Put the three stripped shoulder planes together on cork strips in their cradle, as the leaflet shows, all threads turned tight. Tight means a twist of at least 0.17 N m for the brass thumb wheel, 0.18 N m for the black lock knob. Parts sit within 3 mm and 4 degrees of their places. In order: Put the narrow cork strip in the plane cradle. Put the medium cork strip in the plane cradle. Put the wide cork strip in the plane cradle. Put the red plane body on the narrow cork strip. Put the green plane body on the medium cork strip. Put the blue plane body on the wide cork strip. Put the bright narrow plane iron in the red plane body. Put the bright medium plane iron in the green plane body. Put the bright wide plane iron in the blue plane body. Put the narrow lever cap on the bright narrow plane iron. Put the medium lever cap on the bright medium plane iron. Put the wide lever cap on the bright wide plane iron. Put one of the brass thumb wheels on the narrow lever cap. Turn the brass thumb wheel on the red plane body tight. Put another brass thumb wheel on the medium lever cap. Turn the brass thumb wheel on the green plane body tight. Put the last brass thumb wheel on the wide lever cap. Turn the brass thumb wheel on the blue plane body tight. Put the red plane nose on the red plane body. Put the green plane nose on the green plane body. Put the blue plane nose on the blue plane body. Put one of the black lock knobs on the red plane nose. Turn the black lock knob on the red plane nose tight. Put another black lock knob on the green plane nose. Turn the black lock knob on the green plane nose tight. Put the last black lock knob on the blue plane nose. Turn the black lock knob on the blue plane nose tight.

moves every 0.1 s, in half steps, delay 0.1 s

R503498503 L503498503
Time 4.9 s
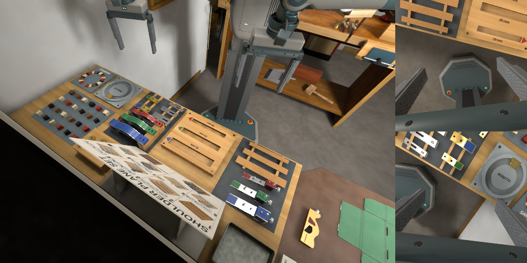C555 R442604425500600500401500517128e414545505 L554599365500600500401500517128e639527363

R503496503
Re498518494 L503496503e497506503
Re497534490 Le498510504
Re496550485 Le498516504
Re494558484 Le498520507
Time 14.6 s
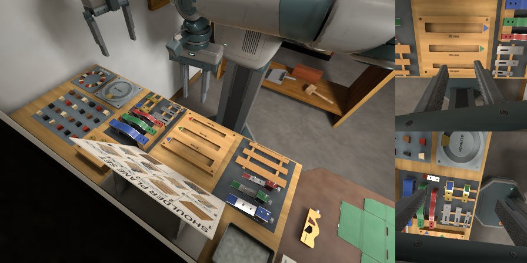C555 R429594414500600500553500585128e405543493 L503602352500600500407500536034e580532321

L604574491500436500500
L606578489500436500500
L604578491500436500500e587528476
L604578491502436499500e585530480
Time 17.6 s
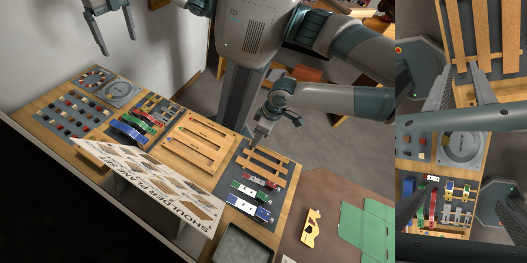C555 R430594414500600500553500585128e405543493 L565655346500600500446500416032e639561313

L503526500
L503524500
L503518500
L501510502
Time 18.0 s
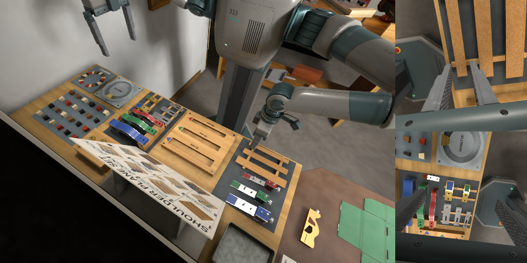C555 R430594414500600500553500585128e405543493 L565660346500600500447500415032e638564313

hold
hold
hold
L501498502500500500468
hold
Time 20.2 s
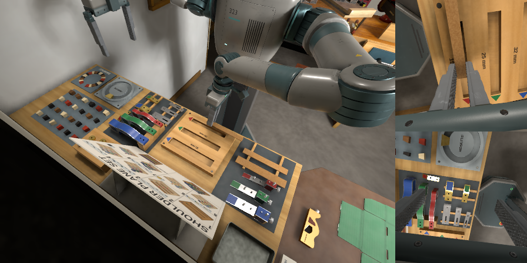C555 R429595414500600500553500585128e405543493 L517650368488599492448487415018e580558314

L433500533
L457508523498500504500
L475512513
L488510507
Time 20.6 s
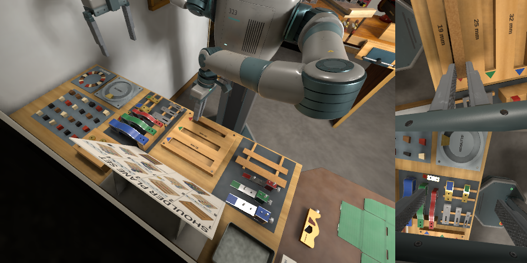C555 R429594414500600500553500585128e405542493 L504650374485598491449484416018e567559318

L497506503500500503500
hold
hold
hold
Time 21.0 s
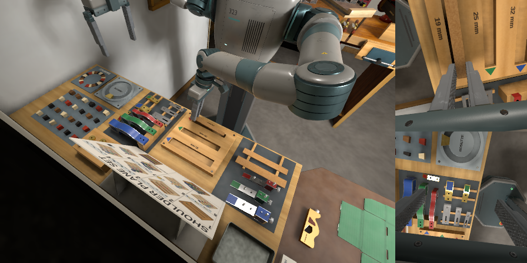C555 R429594414500600500553500585128e405542493 L502651374484598490449483416018e565561319

hold
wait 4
L504508502
L504516502
L505518503
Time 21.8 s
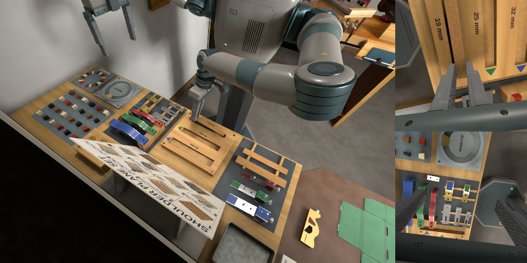C555 R429594414500600500553500585128e405542493 L502652374484598490449483416018e565561319

L504512502
L505506503
L509504505502500499500
L508504504506502495500
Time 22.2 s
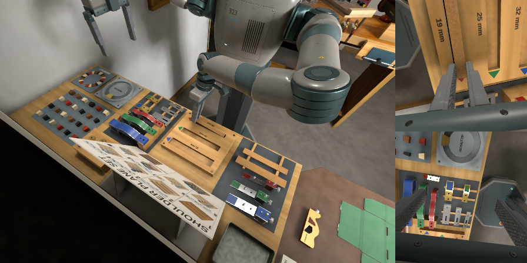C555 R429594414500600500553500585128e405542493 L502655375484598490449483416018e565563319

L506506500515502490500
L504510499522500486500
L505510496522500486500
L505508496515500490500
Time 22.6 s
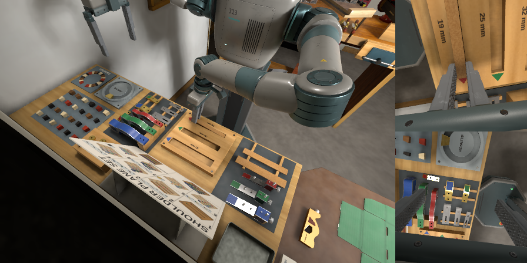C555 R429594414500600500553500585128e405542493 L503656375490599499447494415018e567565318

L506504498
hold
hold
L504498499
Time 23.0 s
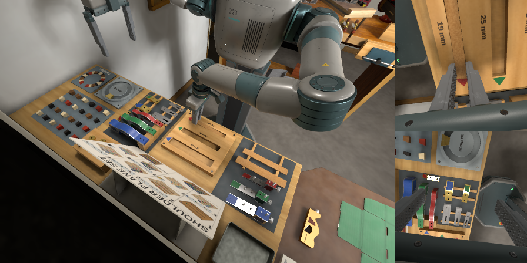C555 R429594414500600500553500585128e405542493 L503657374493600504447500415018e569567317

hold
hold
L504498499500502500520
hold
hold
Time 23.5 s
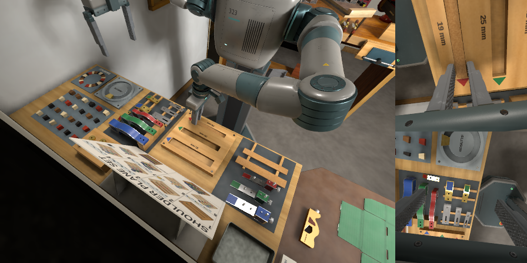C555 R429594414500600500553500585128e405542493 L504657374493600504447500415037e569567316

hold
L504494499
L512484495e507484499
L527476485499500498500
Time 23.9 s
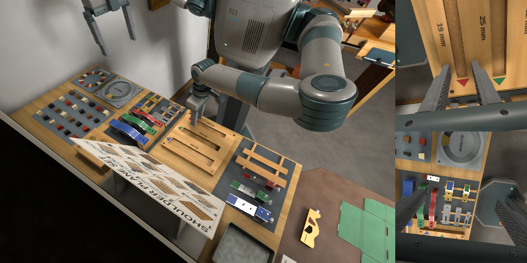C555 R429594414500600500553500585128e405542493 L504657374493600504447500415038e569567316

L546474471
L568478456497500497500
L586482441
L598488433497500497500e610484473
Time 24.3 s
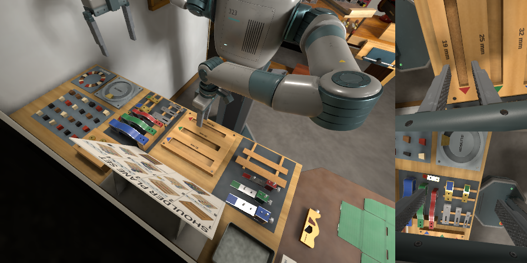C555 R429594414500600500553500585128e405543493 L512653369494600503447499415038e576563314

L604492428499500496500e623486475
L605496430498500494500e622488481
L605496430e626492488
L607496428498500494500
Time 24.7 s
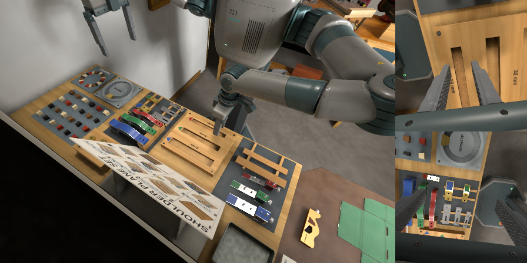C555 R430594414500600500553500585128e405543493 L529652357496600502447500415038e597560310

L607498428496500495500
L602500432496500495500
L592504438e607502512
L575508450499500496500
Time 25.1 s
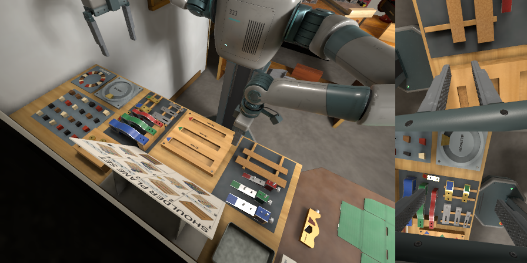C555 R430594414500600500553500585128e405543494 L547652345498600501446499416038e620560310

L559512461
L541514474
L526514484
L514512491499500498500
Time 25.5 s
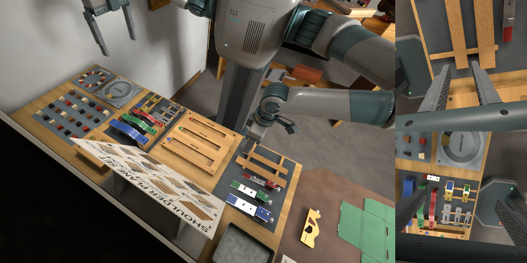C555 R430594414500600500553500585128e405543493 L557654338499600501446500416038e633561312

L506506498
hold
hold
hold
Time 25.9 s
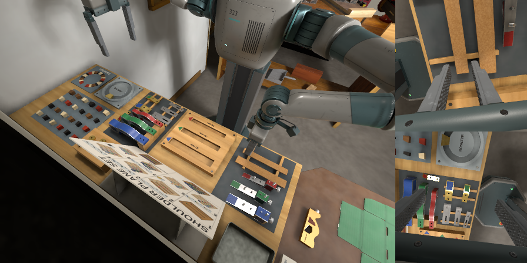C555 R430594414500600500553500585128e405543493 L558655337500600500446500416038e635562312

hold
L501506502
L498514501
L498524501
L500526500
L501524502
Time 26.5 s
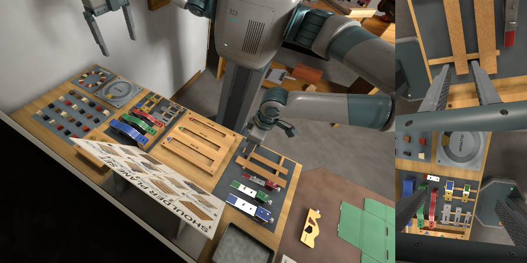C555 R430594414500600500553500585128e405543493 L557657337500600500446500416038e634563312

L503518503498498501500
hold
hold
L503500500
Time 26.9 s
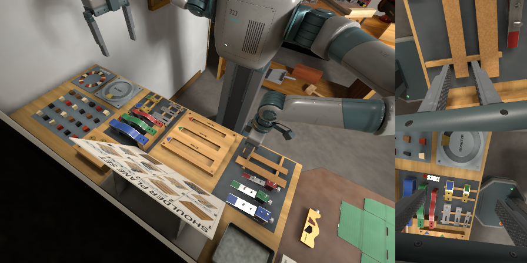C555 R430594414500600500553500585128e405543493 L557661337500600500447500415038e633566311

hold
hold
L501498502500500500462
L501498502
hold
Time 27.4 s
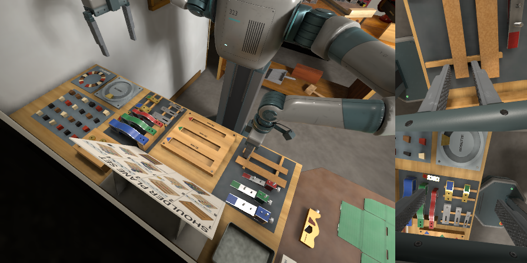C555 R430594414500600500553500585128e405543493 L557661337500600500447500415024e634566312

hold
L498492501
L493480504
L478470511
L454462520500500503500e450474493
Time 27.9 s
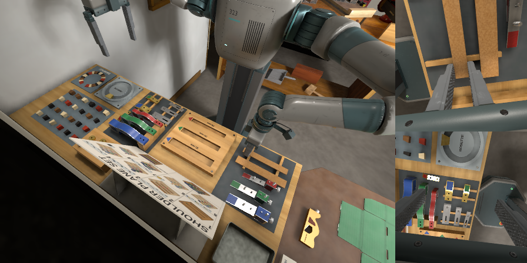C555 R430594414500600500553500585128e405543493 L557660337500600500447500415024e633565311

L425464529498500504500e416474490
L400466540498500507500e390476491
L382474547496500508500e371486493
L374476549495500509500e365490498
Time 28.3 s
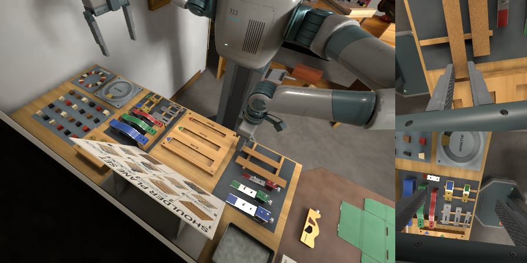C555 R430594414500600500553500585128e405543493 L546654341498600499447498415024e621561310

L372482550496500511500e366494505
L374482549498500510500
L375484550498500510500
L375484550498500510500
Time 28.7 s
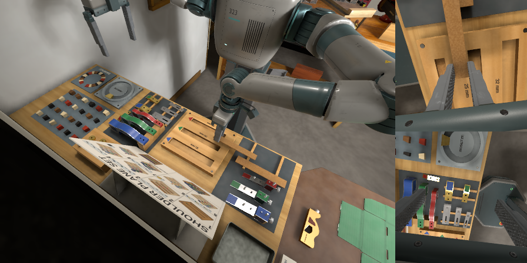C555 R429594414500600500553500585128e405543493 L523651349493600497448494415024e598559310

L381488548496500511500e384500530
L391490542
L412496535496500508500
L431502527
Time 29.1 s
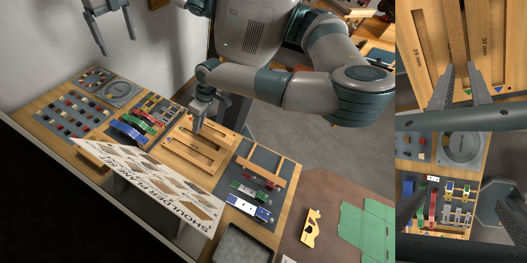C555 R429595414500600500553500585128e405543493 L502649357489599495448490415024e577559314

L451508520
L471510512498500504500
L487510506
hold
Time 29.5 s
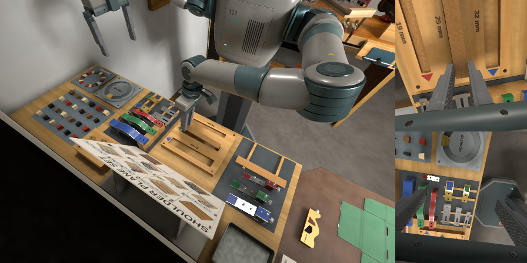C555 R429594414500600500553500585128e405543493 L492650361487599494448488415024e568560318

hold
hold
L503510500
L503520500
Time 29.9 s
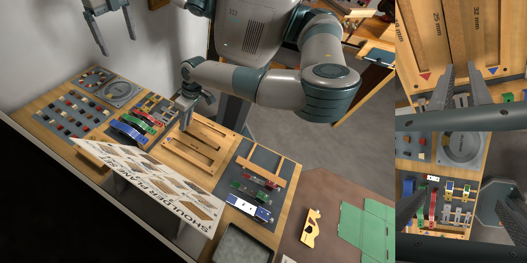C555 R429594414500600500553500585128e405543493 L491651361486599493448487415024e567561318

L503522500
L506514500
L508506504
L509504505502500499500
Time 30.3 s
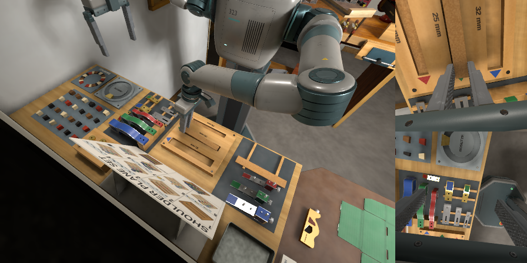C555 R429594414500600500553500585128e405543493 L491654361486599493448487415024e567564318

L508506504507500496500
L506508500512502493500
L506510498517500489500
L505510496517500489500
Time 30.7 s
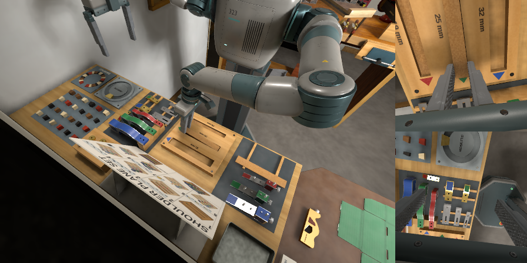C555 R429594414500600500553500585128e405543493 L492656361489599498447492415024e568565317

L505508496
L506504498505502496500
hold
hold
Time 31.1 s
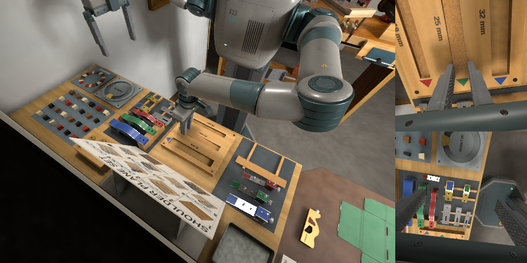C555 R429594414500600500553500585128e405543493 L492657361493600504447500415024e568567317

L504500499
hold
hold
L504500499500500500521
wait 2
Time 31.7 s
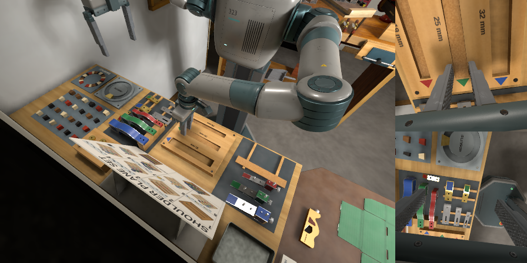C555 R429594414500600500553500585128e405543493 L493657360494600504447500415043e568568317

hold
L506492500
L510482497
L528476487499500498500e520476493
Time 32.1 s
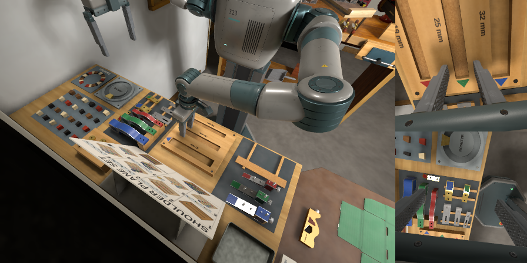C555 R429594414500600500553500585128e405543493 L493657360494600504447500415045e568568317

L546474474
L570476459
L590482448499500498500
L603488439497500497500
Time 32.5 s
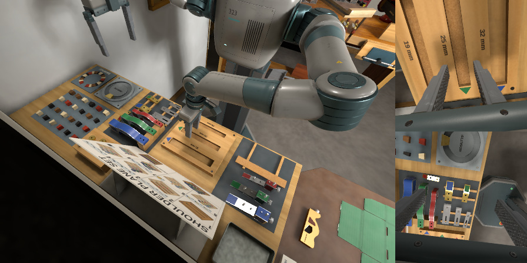C555 R429594414500600500553500585128e405543493 L501653356494600503447500415045e575564314

L611492436
L612494434498500494500e610490481
L612496434498500494500e613490486
L611498436498500494500e613490491
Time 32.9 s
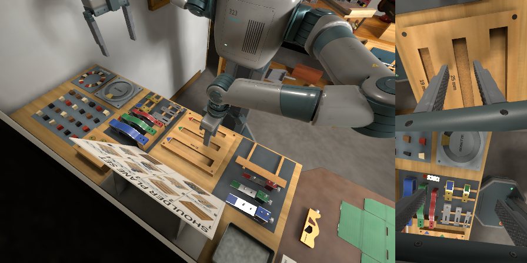C555 R430594414500600500553500585128e405543493 L520652345496600502447500415045e595562310

L611498436
L605500438497500497500
L596504446497500497500
L579508454
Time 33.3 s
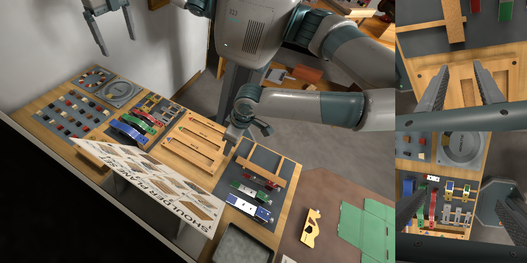C555 R430594414500600500553500585128e405543494 L538652334498600501447500415045e615561309

L563512466499500496500
L543514477
L525514487e513504503
L513512494
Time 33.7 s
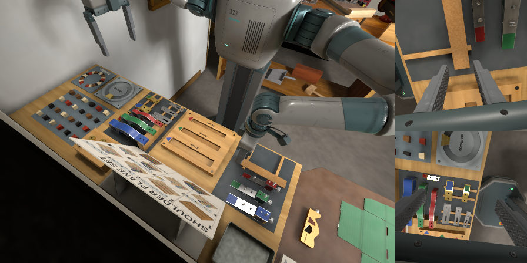C555 R430594414500600500553500585128e405543493 L548654328500600501447500415045e628563311

L506506498
hold
hold
L501506502
L500514500
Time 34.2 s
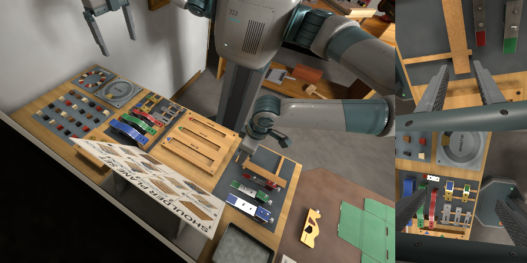C555 R430594414500600500553500585128e405543493 L549655327500600500447500415045e629563311

L500524500
L501526502
L501524502
L501516502
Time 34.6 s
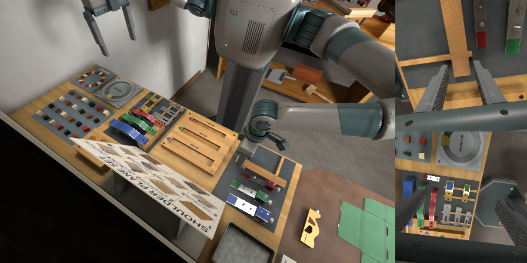C555 R430594414500600500553500585128e405543493 L549659327500600500447500415045e628565310

L501510502
hold
hold
hold
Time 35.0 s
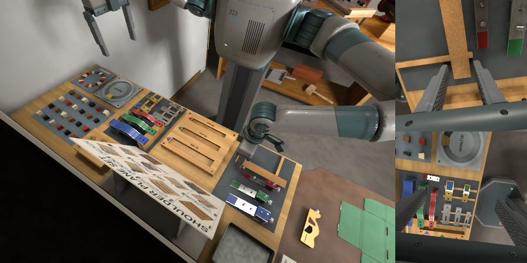C555 R430594414500600500553500585128e405543493 L549661327500600500447500415045e628567310

L503498500500500500460
L503498500500500500460
L503498500500500500469
hold
L501496502
L501484502
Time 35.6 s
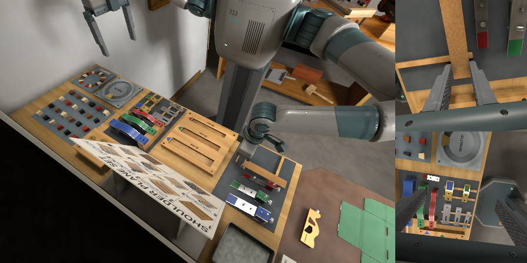C555 R430594414500600500553500585128e405543493 L549661327500600500447500415031e628567310

L501468502
L501442502
L495424504e501454504
L466418513498500501500
